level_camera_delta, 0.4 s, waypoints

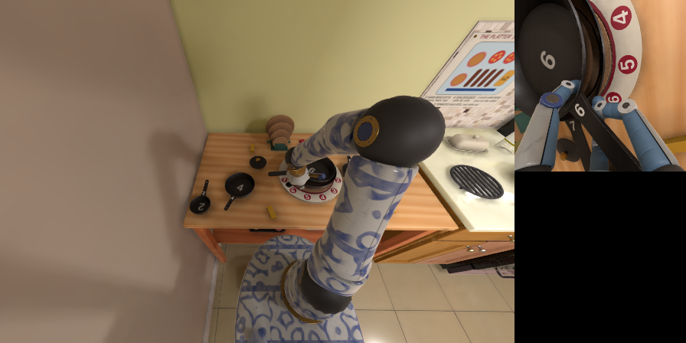R 188 644 441, 25 94 25, -66 35 -66, 24, tips 0 -38 152, -14 -10 119, 2 -4 134. Base. Head 0 52. Camera 707, 0 78 62, 100 0 0

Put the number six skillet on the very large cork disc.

R499509498500500500514t500490498i497500496m510495490 B500500500
